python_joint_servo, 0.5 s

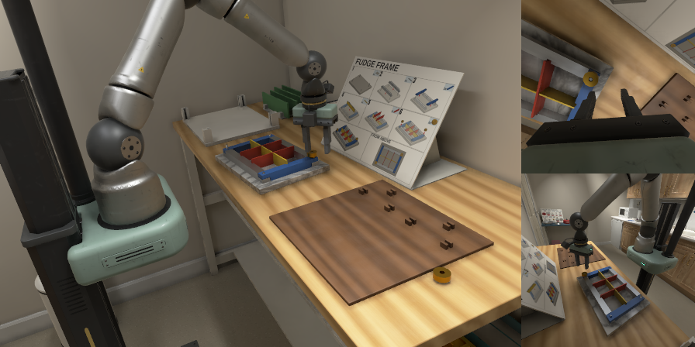R joints -30 36 -33 105 26 46 126, 546 42 85, 1 0 -100, 60 -80 0, 46. Torso joints 542. Camera 32 -884 513, 31 85 -42, 91 -39 -12
arm.servo_j([-0.527, 0.631, -0.581, 1.833, 0.461, 0.810, 2.205])
arm.gripper.move(0.046)
torso.move(0.542)

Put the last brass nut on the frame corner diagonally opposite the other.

arm.servo_j([-0.196, 0.567, -0.404, 1.853, 0.306, 0.777, 1.346])
